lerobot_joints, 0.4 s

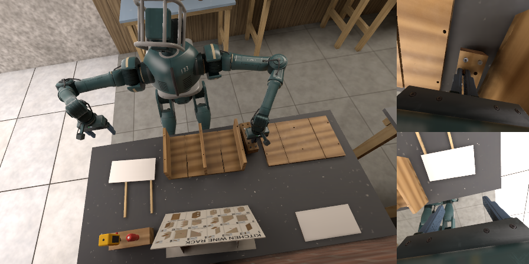R joints 123 78 -96 112 -72 111 38, 355 -374 278, 0 1 -100, -1 -100 -1, 89. L joints 105 72 -119 105 -90 74 33, 418 379 58, 0 0 -100, 1 -100 0, 6. Torso joints 352. Base. Camera 888 86 1105, -49 -1 -87, 14 99 -8
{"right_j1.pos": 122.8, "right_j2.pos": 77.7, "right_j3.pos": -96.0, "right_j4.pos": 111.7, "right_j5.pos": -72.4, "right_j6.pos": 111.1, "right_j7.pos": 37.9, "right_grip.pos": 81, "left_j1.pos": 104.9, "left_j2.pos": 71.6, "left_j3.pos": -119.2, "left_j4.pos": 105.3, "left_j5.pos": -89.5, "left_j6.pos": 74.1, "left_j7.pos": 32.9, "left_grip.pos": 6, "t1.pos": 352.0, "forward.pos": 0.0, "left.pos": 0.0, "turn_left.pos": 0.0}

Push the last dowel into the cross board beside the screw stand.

{"right_j1.pos": 122.8, "right_j2.pos": 77.7, "right_j3.pos": -96.0, "right_j4.pos": 111.7, "right_j5.pos": -72.4, "right_j6.pos": 111.1, "right_j7.pos": 37.9, "right_grip.pos": 81, "left_j1.pos": 107.0, "left_j2.pos": 72.5, "left_j3.pos": -117.6, "left_j4.pos": 106.2, "left_j5.pos": -88.3, "left_j6.pos": 77.6, "left_j7.pos": 32.7, "left_grip.pos": 0, "t1.pos": 352.0, "forward.pos": 0.0, "left.pos": -0.2, "turn_left.pos": 0.0}
